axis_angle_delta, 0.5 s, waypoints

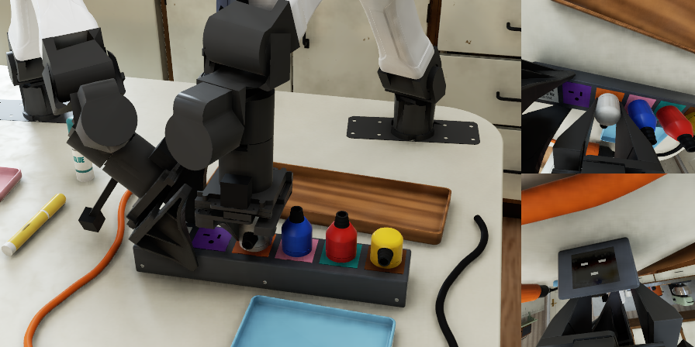R 417 43 28, 6 77 -63, -100 8 0, 60. L 417 115 54, 10 -3 -99, 7 100 -2, 33. Camera 1127 253 601, -83 -15 -54, -16 99 -3

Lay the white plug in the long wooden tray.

right position: 0.0 0.0 0.0; rotation: 0.94 0.33 -0.11 0.5; gripper: 5.0
left position: 0.1 0.0 0.2; rotation: -0.76 0.65 0.00 1.3; gripper: 2.9
